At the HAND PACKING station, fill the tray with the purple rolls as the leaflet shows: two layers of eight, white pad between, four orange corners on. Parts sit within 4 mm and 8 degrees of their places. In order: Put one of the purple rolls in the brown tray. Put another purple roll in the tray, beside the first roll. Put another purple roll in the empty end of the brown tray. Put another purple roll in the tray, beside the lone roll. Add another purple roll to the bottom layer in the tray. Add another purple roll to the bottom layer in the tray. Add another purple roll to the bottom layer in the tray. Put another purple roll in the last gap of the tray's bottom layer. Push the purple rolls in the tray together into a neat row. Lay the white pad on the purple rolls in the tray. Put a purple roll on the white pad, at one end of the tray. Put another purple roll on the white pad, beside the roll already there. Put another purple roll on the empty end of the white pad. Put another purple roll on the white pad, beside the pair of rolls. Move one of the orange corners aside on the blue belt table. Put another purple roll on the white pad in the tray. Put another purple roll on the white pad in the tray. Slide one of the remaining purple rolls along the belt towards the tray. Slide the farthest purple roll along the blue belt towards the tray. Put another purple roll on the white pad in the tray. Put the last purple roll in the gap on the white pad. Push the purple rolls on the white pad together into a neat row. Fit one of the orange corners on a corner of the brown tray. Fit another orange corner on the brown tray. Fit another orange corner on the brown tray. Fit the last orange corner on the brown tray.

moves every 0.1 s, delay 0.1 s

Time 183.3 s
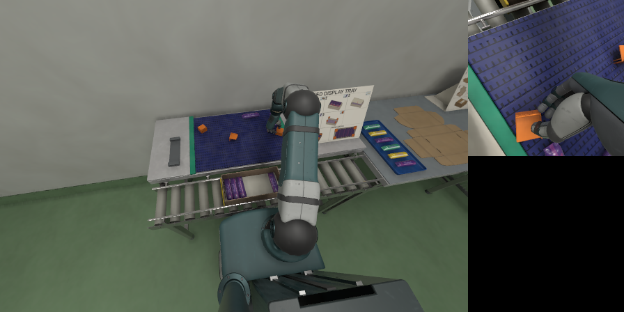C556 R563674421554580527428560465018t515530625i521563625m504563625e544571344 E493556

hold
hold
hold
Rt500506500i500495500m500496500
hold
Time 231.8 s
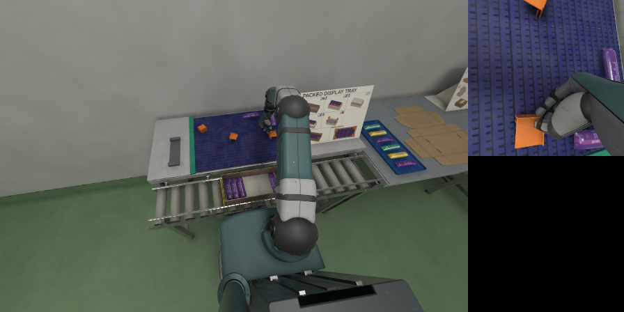C556 R550675419548580464436560548001t514538624i521554625m504553624e540577347 E493556

R499485500508500499500i500495498
R499497499509500499500t501507498i500495498m501497499
R499512500t501508498
R500519501t501506498i499496499
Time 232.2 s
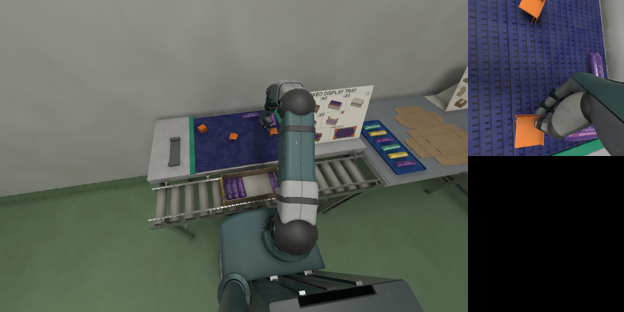C556 R550670419549583472436556553000t515538623i521553624m504552624e540569344 E493556

R500516501t501504499i499497499m500498499
R500509499501500500500
hold
R500501500
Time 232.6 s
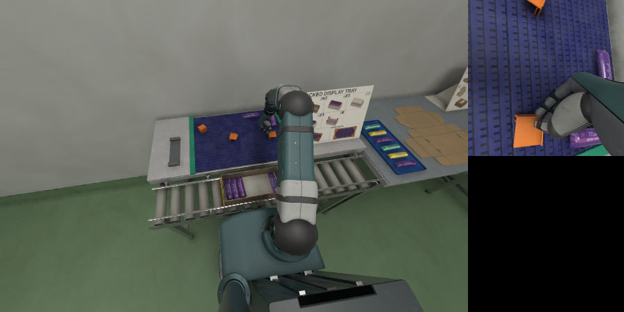C556 R550676419549583473436555554000t515538624i521553625m504552624e540572345 E493556

hold
hold
Rt500503500i500498500m500499500
Rt500501500i500501500m500501500
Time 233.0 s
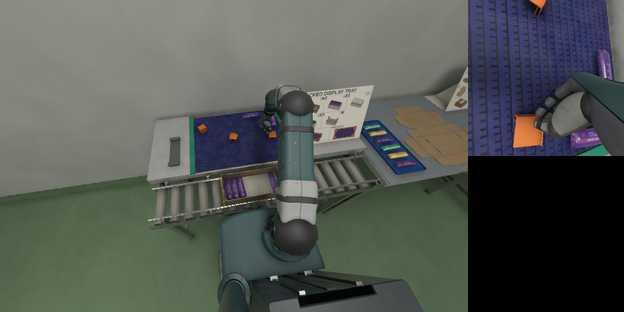C556 R550676419549583473436555554000t515538624i521553625m504551624e540572345 E493556

Rt500498500i500502500m500502500
Rt500496500i500505500m500505500
Rt500492500i500508500m500510501
Rt501492500m500509501
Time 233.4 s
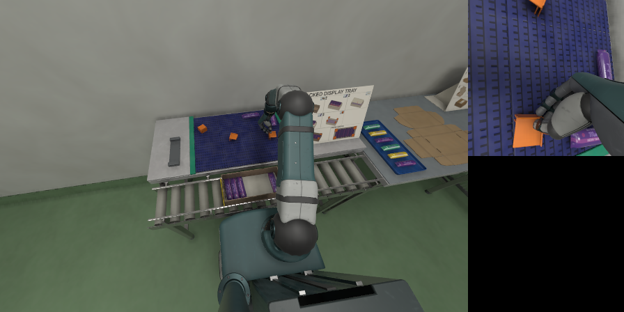C556 R550676419549583473436555554006t514535624i521556625m504555624e540572345 E493556

Rt501496500i500505501
Rm500503500
Rt500501500
Rm500501500
hold
R500499500
R500493500
